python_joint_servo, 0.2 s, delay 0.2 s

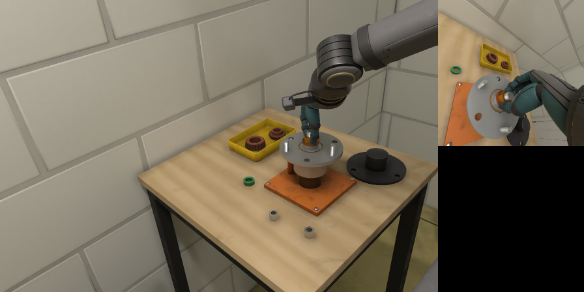R joints -2 -3 16 120 -42 49 82, 446 39 130, 0 -1 -100, 77 -64 0, 19, tips 13 24 104, 20 56 105, 5 54 104. Torso joints 448. Base. Camera 67 562 504, 69 -52 -51, -65 -75 -12
arm.servo_j([-0.040, -0.047, 0.273, 2.099, -0.729, 0.859, 1.435])
arm.gripper.move(0.019)
arm.move_thumb(0.013, 0.024, 0.104)
arm.move_index(0.020, 0.056, 0.105)
arm.move_middle(0.005, 0.054, 0.104)
torso.move(0.448)
base.move(0.000, 0.000, 0.000)

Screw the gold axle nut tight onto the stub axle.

arm.servo_j([-0.094, -0.154, 0.039, 2.209, -0.289, 0.474, 0.448])
arm.gripper.move(0.025)
arm.move_thumb(0.013, 0.020, 0.104)
arm.move_index(0.020, 0.060, 0.105)
arm.move_middle(0.005, 0.058, 0.104)
